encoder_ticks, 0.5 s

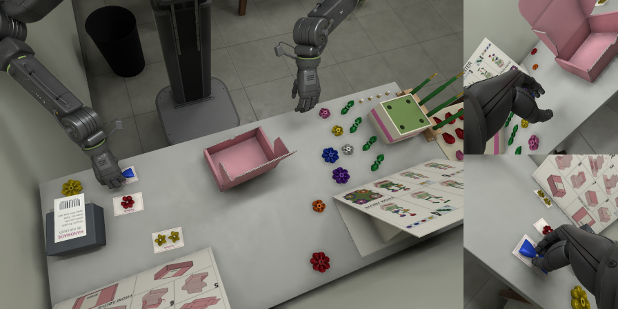R joints 23 71 -52 104 40 -37 42, 475 -364 796, 0 0 -100, 100 7 0, 10, tips 13 30 104, 18 51 106, 3 54 105, -11 57 102, -23 48 91. L joints 48 64 -63 129 39 -70 57, 459 208 918, 0 1 -100, -99 15 0, 34, tips 13 -16 104, 17 -62 106, 4 -63 105, -10 -63 103, -23 -65 92. Torso joints 733. Base. Camera 794 -175 1584, -32 19 -93, 34 94 7
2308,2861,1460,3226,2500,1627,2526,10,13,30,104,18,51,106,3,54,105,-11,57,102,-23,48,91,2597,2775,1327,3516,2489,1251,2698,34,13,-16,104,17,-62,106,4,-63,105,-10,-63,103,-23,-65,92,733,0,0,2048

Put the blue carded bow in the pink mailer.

2378,2889,1500,3361,2549,1472,2551,0,14,43,100,18,42,103,3,52,104,-11,56,102,-23,48,91,2597,2776,1327,3516,2489,1251,2698,34,12,-16,104,17,-63,106,4,-63,105,-10,-63,102,-23,-65,92,733,0,0,2048
